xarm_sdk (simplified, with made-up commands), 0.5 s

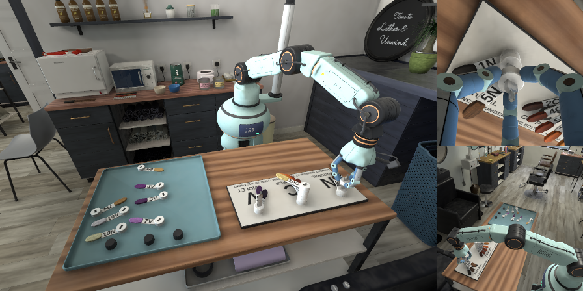R 661 126 77, -3 -4 -100, 11 -99 4, 24, tips 0 -20 146, 17 11 145, -18 11 146. Base. Camera 1094 -394 567, -83 16 -53, 21 98 -3
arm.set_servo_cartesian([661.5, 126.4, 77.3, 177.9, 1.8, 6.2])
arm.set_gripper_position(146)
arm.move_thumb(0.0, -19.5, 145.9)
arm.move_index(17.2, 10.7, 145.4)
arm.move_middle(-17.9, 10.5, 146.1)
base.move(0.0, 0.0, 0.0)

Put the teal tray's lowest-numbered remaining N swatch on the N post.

arm.set_servo_cartesian([661.3, 125.5, 53.6, 177.9, 1.7, 6.2])
arm.set_gripper_position(58)
arm.move_thumb(-1.0, 0.8, 135.7)
arm.move_index(-7.1, -6.8, 128.4)
arm.move_middle(10.3, -7.7, 125.3)
base.move(0.0, -0.1, 0.0)
